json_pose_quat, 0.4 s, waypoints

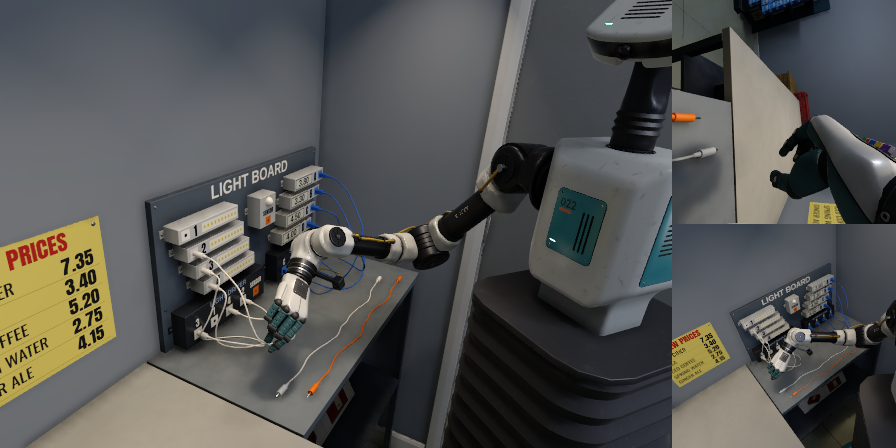R 495 -277 133, 64 7 -77, 9 98 17, 11, tips 15 28 125, 16 66 126, 6 43 74, -10 40 66, -21 39 60. Base. Camera 702 439 701, -39 -84 -38, -92 40 6
{"arm": {"position": [0.495, -0.277, 0.133], "rotation": [0.335, 0.073, 0.937, 0.064], "gripper": 0.011, "thumb": [0.015, 0.028, 0.125], "index": [0.016, 0.066, 0.126], "middle": [0.006, 0.043, 0.074], "ring": [-0.010, 0.040, 0.066], "little": [-0.021, 0.039, 0.060]}, "base": [0.000, 0.000, 0.000]}

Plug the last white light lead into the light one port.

{"arm": {"position": [0.478, -0.274, 0.081], "rotation": [0.372, -0.150, 0.909, 0.113], "index": [0.015, 0.066, 0.125], "middle": [0.006, 0.044, 0.075]}}
